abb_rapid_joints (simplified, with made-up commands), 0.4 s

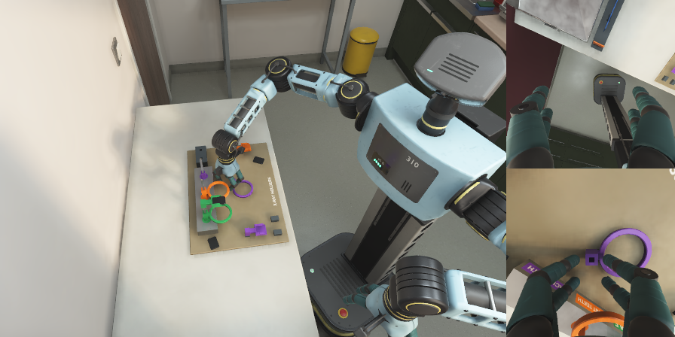R joints 63 76 -86 97 -99 69 93, 429 -409 34, 0 1 -100, -34 94 1, 31, tips 18 -23 132, 19 24 131, -19 24 131, -19 -24 131. L joints 134 56 -114 102 -64 98 -47, 442 264 356, 0 0 -100, 0 -100 0, 112, tips 19 66 131, 19 -66 131, -19 -66 131, -19 66 131. Torso joints 780. Base. Camera 741 283 1066, -32 -53 -78, -86 52 0
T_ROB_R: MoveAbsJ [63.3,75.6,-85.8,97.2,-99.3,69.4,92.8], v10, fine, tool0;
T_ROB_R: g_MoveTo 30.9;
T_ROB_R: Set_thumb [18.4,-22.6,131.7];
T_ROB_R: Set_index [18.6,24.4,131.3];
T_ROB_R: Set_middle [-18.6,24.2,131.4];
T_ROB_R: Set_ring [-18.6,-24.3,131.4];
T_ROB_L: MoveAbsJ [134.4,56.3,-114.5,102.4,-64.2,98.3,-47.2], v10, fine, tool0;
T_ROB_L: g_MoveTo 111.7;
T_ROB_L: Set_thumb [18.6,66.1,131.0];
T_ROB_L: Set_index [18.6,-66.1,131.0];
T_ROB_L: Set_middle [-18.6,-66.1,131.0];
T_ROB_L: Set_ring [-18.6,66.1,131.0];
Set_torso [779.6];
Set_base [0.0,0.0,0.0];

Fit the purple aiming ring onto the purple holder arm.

T_ROB_R: MoveAbsJ [62.9,75.4,-85.9,96.9,-99.6,68.8,92.9], v10, fine, tool0;
T_ROB_R: g_MoveTo 1.8;
T_ROB_R: Set_thumb [18.4,-10.7,130.4];
T_ROB_R: Set_index [18.6,12.1,130.1];
T_ROB_R: Set_middle [-18.6,11.0,130.0];
T_ROB_R: Set_ring [-18.6,-11.0,130.0];
Set_base [0.1,0.1,0.0];
